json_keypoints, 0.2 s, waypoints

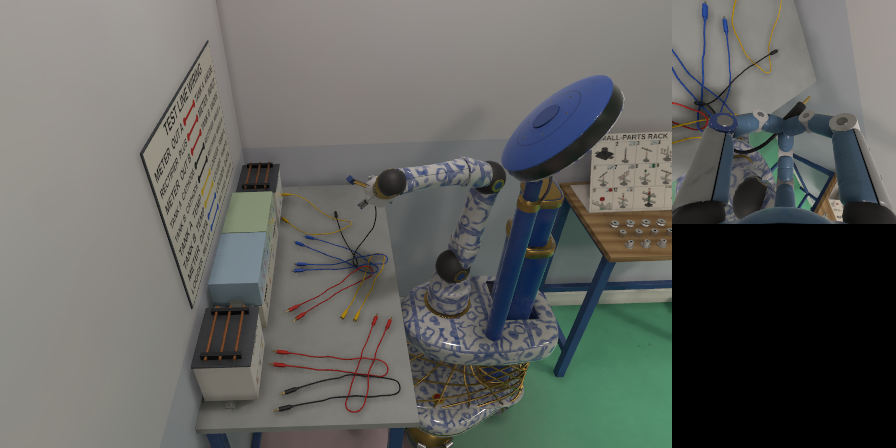R 325 -81 261, 15 -71 -68, -78 -51 36, 0, tips 0 -8 132, 6 3 129, -7 7 133. Base. Camera 423 1134 1134, 1 -78 -63, -100 1 -3
{"arm": {"points": [307.4, 4.6, 342.8, 333.2, -75.9, 257.0, 317.2, -86.3, 264.5], "thumb": [0.0, -8.4, 132.3], "index": [5.6, 3.4, 129.1], "middle": [-7.1, 6.5, 132.8]}, "base": [0.0, 0.0, 0.000]}

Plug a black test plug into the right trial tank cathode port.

{"arm": {"points": [296.6, 27.6, 380.6, 339.3, -44.2, 293.8, 326.5, -57.7, 301.0], "thumb": [0.0, 1.6, 124.8], "index": [-2.7, -1.2, 122.4], "middle": [6.4, -3.7, 120.6]}, "base": [0.4, -0.1, 0.001]}
